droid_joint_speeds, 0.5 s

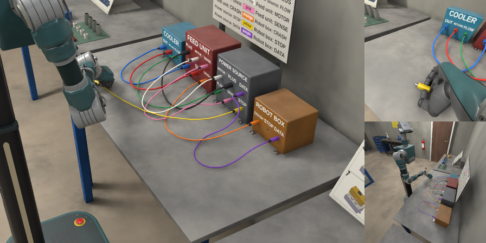R joints 13 6 -73 93 -10 -54 74, 316 245 -3, -12 41 -90, 97 26 -1, 3, tips 18 32 106, 18 58 108, 6 43 74, -10 40 66, -22 40 59. Torso joints 808. Base. Camera -196 -1412 989, 39 73 -57, 88 -48 0

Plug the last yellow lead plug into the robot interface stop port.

[0.00, 0.01, 0.01, 0.07, 0.02, -0.06, -0.02, 1.00, 0.003, 0.025, -0.015, 0.005, -0.025, -0.016, 0.000, 0.000, -0.008, 0.000, 0.000, -0.009, 0.002, 0.002, -0.007, 0.000, 0.000, 0.000, 0.000]
